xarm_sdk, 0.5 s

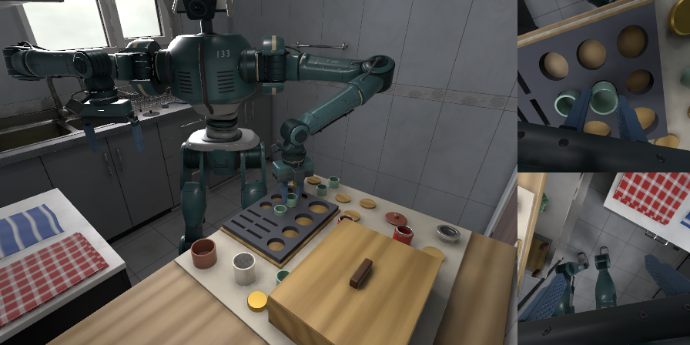R 367 -200 245, 0 0 -100, -1 -100 0, 110. L 322 268 59, -1 0 -100, -35 94 0, 36. Base. Camera 1031 210 534, -87 -5 -48, -4 100 -3
right.set_servo_cartesian([367.3, -200.2, 245.4, 179.9, -0.1, -0.4])
right.set_gripper_position(850)
left.set_servo_cartesian([321.7, 268.2, 58.5, -180.0, -0.5, -159.4])
left.set_gripper_position(275)
base.move(0.0, 0.0, 0.0)

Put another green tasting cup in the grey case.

right.set_servo_cartesian([367.4, -200.3, 245.3, 179.9, -0.1, -0.5])
left.set_servo_cartesian([321.5, 268.2, 48.3, -179.9, -0.5, -159.4])
left.set_gripper_position(229)
base.move(-0.1, -0.2, 0.0)
